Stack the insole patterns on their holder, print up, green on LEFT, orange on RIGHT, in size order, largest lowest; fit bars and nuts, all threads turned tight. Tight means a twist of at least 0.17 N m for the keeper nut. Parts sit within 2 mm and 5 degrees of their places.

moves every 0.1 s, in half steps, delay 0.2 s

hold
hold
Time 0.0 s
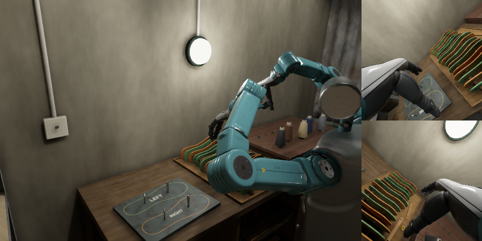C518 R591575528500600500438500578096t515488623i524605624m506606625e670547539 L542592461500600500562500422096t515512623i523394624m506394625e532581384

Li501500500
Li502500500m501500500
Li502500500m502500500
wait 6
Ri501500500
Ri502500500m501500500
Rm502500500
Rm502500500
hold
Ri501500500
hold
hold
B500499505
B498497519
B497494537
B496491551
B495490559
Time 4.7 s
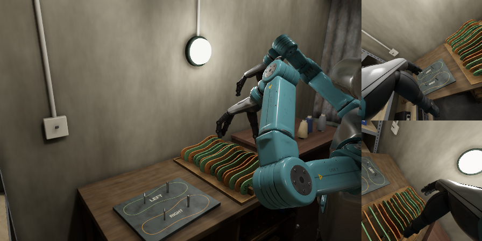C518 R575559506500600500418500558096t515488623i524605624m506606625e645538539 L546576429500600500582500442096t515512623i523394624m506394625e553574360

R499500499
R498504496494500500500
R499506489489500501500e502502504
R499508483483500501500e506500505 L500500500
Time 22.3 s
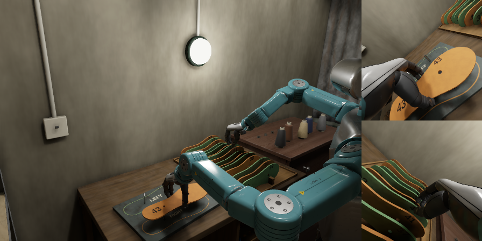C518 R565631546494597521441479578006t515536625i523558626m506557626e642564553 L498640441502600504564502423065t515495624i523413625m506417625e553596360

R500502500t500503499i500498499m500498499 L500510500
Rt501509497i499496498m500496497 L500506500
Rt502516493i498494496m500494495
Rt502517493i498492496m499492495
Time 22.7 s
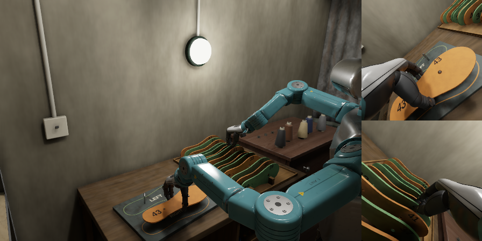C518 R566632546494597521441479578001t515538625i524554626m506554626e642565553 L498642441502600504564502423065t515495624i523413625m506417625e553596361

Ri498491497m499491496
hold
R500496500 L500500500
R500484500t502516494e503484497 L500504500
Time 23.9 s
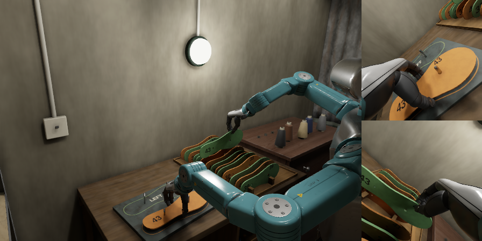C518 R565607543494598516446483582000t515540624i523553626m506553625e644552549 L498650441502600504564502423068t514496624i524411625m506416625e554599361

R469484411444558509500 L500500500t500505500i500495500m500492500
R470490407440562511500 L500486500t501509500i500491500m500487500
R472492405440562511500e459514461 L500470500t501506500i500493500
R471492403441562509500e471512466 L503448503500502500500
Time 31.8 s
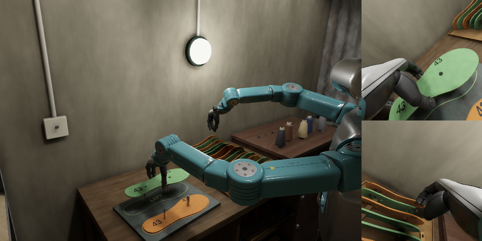C518 R543618569496599510452489587013t515533624i524560626m506561625e631568543 L478637465500600504563503422065t515495624i523412625m506417625e543593394

R494512522510490501500
hold
hold
hold
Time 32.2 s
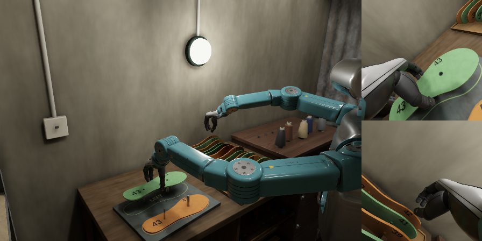C518 R542622578495597522441479578013t515533624i524560626m506561625e632571545 L477638465500600502564502423065t515495624i523412625m506417625e543593395

hold
hold
R500510500 L499502501
R501524499 L499504501501498499500
R501536499 L499506501501498496500
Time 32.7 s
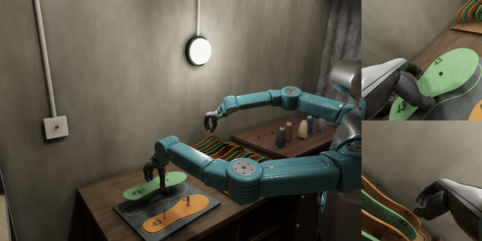C518 R542622578495597522441479578013t515533624i524560626m506561625e632571545 L477638465500600502564502423065t515495624i523412625m506417625e543593395

R500542500t500502500i500497500m500498500 L499506501502500494500
R500538500t500505500i500495500m500496500 L500506503
R500530500i500494500 L500508500
R500518500t500505500i500494500m500496500 L500512500
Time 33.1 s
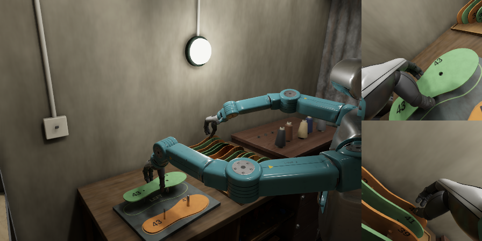C518 R542631578495597522441479578009t515535624i524558626m506559625e631576545 L477640465503600504564501423065t515495624i523412625m506417625e543594396

Rt500504500i500494499m500496500 L500514500
Rt500501500i500498499m500496500 L500512500
R500502500t500499499m500496500
Rt500502499i499498499m501500500 L500502500
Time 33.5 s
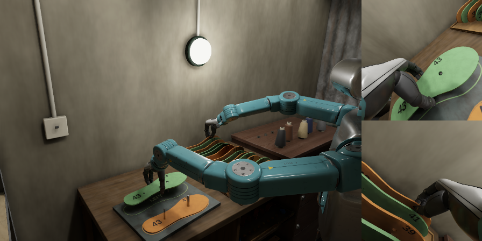C518 R542633578495597522441479578001t515538625i525554626m506555625e631577545 L477642465503600504564501423065t515495624i523412625m506417625e543595397

Rt501509498i498495499m500498499
Rt502516495i498492498m500496497
Rt502518493i497490496m499493496
R500498500t502517494
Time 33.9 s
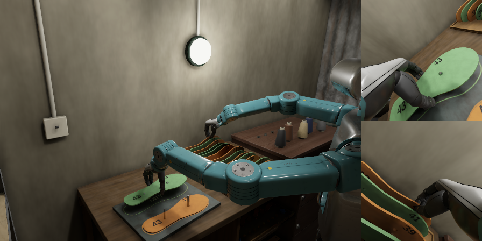C518 R542633578495597522441479578000t515539624i524553626m506554625e631577545 L477643465503600504564501423065t515495624i523412625m506417625e543595396

R500486500 L500504500
R500466500 L500510500
R500436500e504464498 L499518499
R500412500e504452496 L499526499t501488500i500506500m500506499
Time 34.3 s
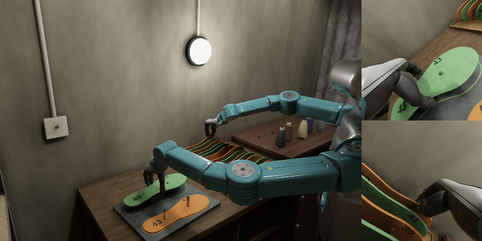C518 R542630578495597522441479578000t515540624i523553626m506554625e632575546 L477644465503600504564501423065t515495624i524412625m506417625e543596397

R501400493497502500500e502450491 L501528499t500496500i500502500m500502500
R500404482492506501500e502456486 L501528499t500501500i500499500m500499500
R501426453482518503500e490462475 L500518500i500499500m500499500
R507452423472530505500 L500508500t500501500i500498500m500498500e500498500
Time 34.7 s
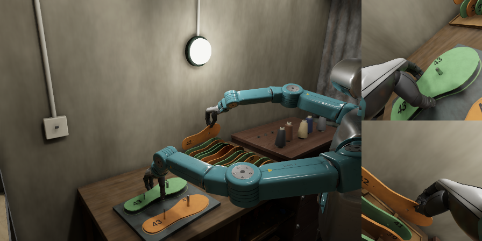C518 R542610576495598520442481580000t514540624i523553626m506554625e632565544 L477649465503600504564501423067t515496624i524412625m506416625e544598397

R511474397462540507500 L500504500t500502500i500497500m500497500
R511482385456546507500 L500498500t500505500i500494500m500493500
R512490377454548507500 L501490501t500508500i500491500m500488500
R512492377452548509500 L500474500t500506500i500494500
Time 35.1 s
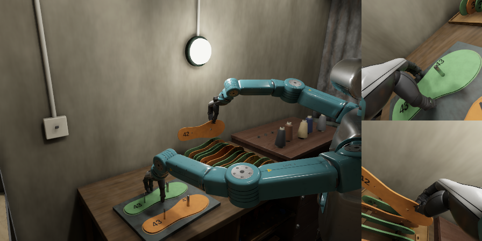C518 R543603555492600496467501594000t514540624i523553626m506554625e629560538 L477650465503600504564501423074t515499624i524408625m506412625e544598397

R514494376452548509500 L501450501501502501500
R515494377454550507500 L507430504504506501500
R515494374452550506500 L525424508513518503500
R515494374452548509500 L546426517522534506500
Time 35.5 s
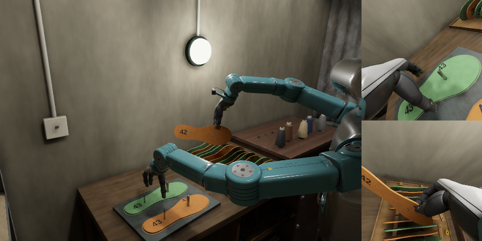C518 R546601528479592468500533594000t514540624i523553626m506554624e627559534 L478641466502600505563502422088t515505624i524402625m506402625e543594395

R515494380455546508500 L568426526533550508500
R515496393459542507500e500496497 L583424533543562509500
R509498420469530505500e501492499 L587422537546566509500
R506498451479518503500 L589420539546568511500
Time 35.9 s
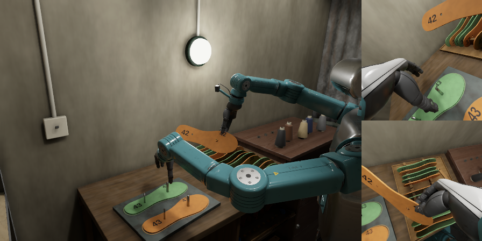C518 R548600502459577451526561575000t514539624i523553626m506554624e627560533 L491625471502596527533525409088t515505624i524402625m506402625e544595385

R502500480489508501500 L587422540546568511500
L587424540547568510500
L585430543546566509500
L581444545542560507500e497508564
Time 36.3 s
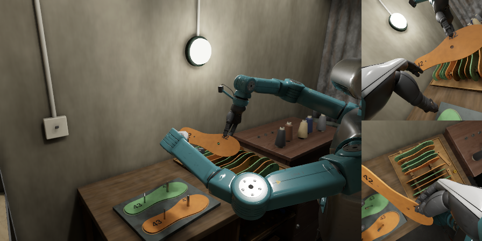C518 R548599496454572448531568567000t514539624i523553626m506553624e627560533 L510607480514583553486555418088t515505624i524402625m506402625e545600388

L565472547530544505500
L545496543519528503500
L526510531
L512512519503504500500
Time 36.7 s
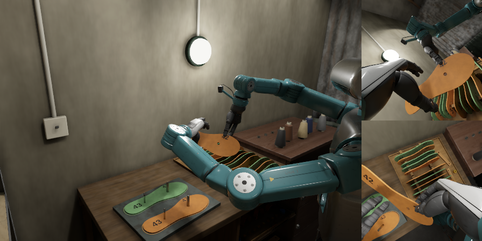C518 R548599496455572448531568567000t514539624i523553626m506553624e627560533 L524600490531571564459570442088t515505624i524402625m506402625e545602400

R501500499 L506510508
hold
hold
Rt502517494i499491497
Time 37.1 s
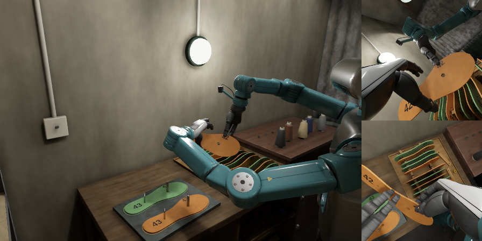C518 R548599495455572448531568567000t514539624i523553626m506553624e627560533 L526601492532570564458571443088t515505624i524402625m506402625e545603402

Lt500497500i500503500m500503500
L500504500503498497500t500497501i500501500m500501500
L504510501504494496500t500492501i500504501m500504500
L507516507505494494500t500499500i500501500m500501500
L509520511504496496500t500495500i500503500m500503500
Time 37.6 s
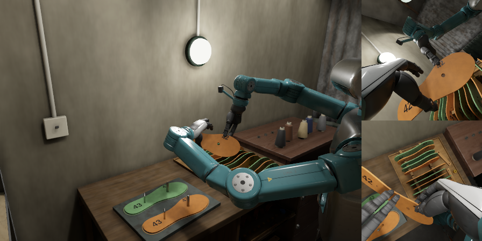C518 R548599495455572448531568567000t515539625i525553626m506554624e627560533 L526602492532569565460572444084t515502625i524404625m506404625e546605400

L508518512503498497500t500502499i500500499m500501500
L506512511t500498500i500501500m500502500
Lt500502500i500499500m500499500
hold
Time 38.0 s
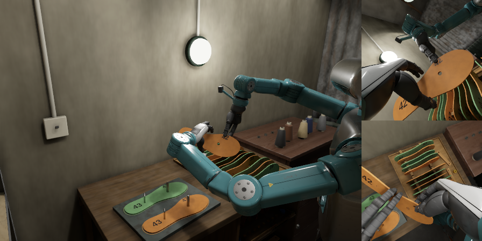C518 R548599495455572448531568567000t515539625i525553626m506553624e627560533 L528606495532566568463574444078t515499625i524406625m506406625e547608400

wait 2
Lt500499500i500502500m500503500
Lt500497500i500504500m500505500
Li500504500m500505500
Lt500498500i500504500m500505500
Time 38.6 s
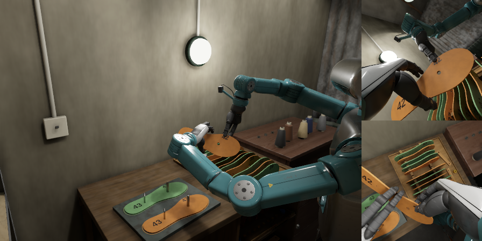C518 R548599495455572448531568567000t515539625i525553626m506553624e627560533 L528606495532566568463574444078t515500625i524407626m506407625e547609400

Lt500498500i500505500m500505500
Lt500498500m500505500
Li500499500m500505500
Lt500503500i500499500m500505500
